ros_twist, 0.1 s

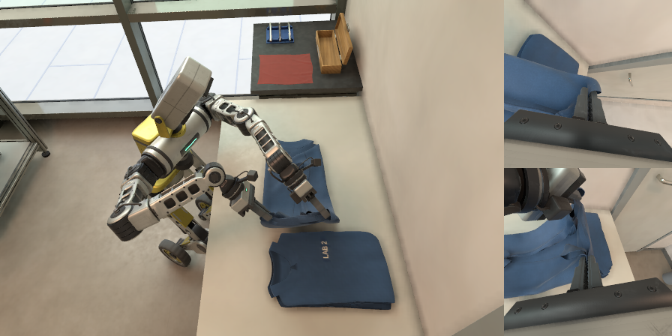R 558 -175 1058, 76 11 -65, 45 -80 39, 4. L 707 -86 1056, 84 -19 -50, 32 -58 75, 4. Base. Camera 836 -628 1959, -36 51 -78, 86 51 -6

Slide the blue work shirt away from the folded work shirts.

right_twist: {linear: {x: -0.024, y: 0.057, z: 0.018}, angular: {x: 0.10, y: -0.02, z: 0.00}}
right_gripper: {position: 0.000}
left_twist: {linear: {x: -0.027, y: 0.046, z: 0.017}, angular: {x: 0.00, y: 0.00, z: 0.00}}
left_gripper: {position: 0.001}
cmd_vel: {linear: {x: 0.000, y: 0.000}, angular: {z: 0.00}}
